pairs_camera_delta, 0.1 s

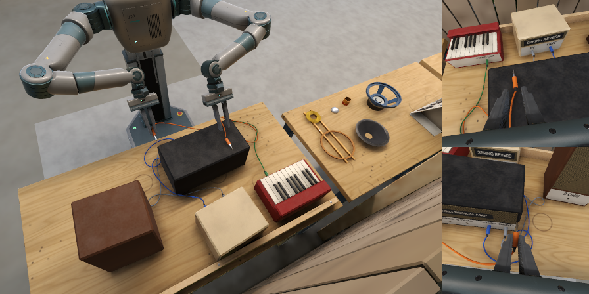R -320 -78 1198, 19 88 43, -89 34 -30, 13. L 15 -95 1166, 20 88 43, -88 36 -31, 28. Base. Camera 1168, 8 -54 -84

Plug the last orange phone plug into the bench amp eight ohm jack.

R: position x=+0 y=+0 z=+0 grip=-12 | L: position x=+3 y=+10 z=+1 | base forward=+0 left=+0 turn_left=+0.0
